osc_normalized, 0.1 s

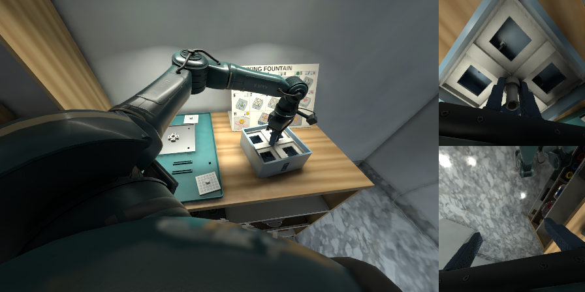R 295 -294 321, 0 0 -100, 0 100 0, 110. L 545 188 85, -1 0 -100, -100 1 1, 25. Base. Head 43 46. Camera 88 56 486, 51 48 -71, 69 -73 0

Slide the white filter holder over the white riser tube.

[0.000, 0.000, 0.000, 0.000, 0.000, 0.000, -1.00, 0.000, 0.000, 0.000, 0.000, 0.000, 0.000, 1.00, 0.000, 0.000, 0.000, 0.000, 0.000]
